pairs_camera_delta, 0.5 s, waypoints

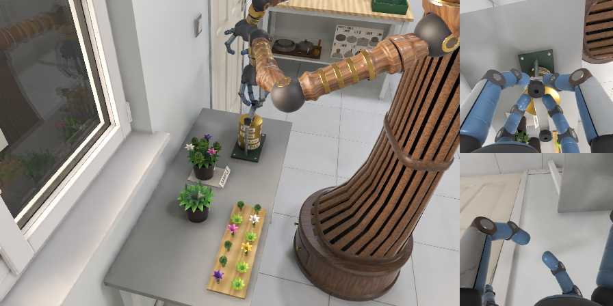R 36 -487 1810, -36 63 69, -84 10 -53, 36, tips 0 -28 163, 146 0 157, 0 28 162, -146 0 158. L 110 -230 1627, -1 75 66, 93 -23 28, 38, tips 0 29 178, 29 0 179, 0 -29 179, -29 0 179. Camera 1098, 2 -75 -66

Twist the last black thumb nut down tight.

R: position x=+0 y=+0 z=+0 thumb thumb_x=+0 thumb_y=+0 thumb_z=+0 index index_x=-1 index_y=+0 index_z=+0 middle middle_x=+0 middle_y=+0 middle_z=+0 ring ring_x=+0 ring_y=+0 ring_z=+0 | L: position x=+1 y=+0 z=+0 rotation rx=+0.6 ry=-41.6 rz=-35.8 grip=-25 thumb thumb_x=+0 thumb_y=-8 thumb_z=+1 index index_x=-6 index_y=+0 index_z=+0 middle middle_x=+0 middle_y=+6 middle_z=+0 ring ring_x=+8 ring_y=+0 ring_z=+1
